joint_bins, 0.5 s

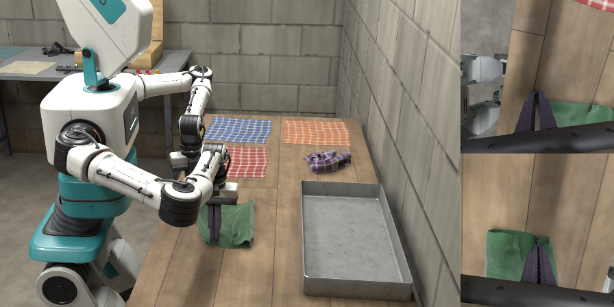R joints 79 33 -90 115 79 -88 -3, 377 -100 14, 0 0 -100, -100 9 0, 3. L joints 88 37 -103 132 79 -80 21, 299 114 14, 0 0 -100, 97 25 0, 9. Torso joints 335. Base. Camera 432 -1441 876, -1 91 -41, 100 1 0

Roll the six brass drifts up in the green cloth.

128 128 128 128 128 128 128 0 128 128 129 126 130 128 126 9 128 128 128 128
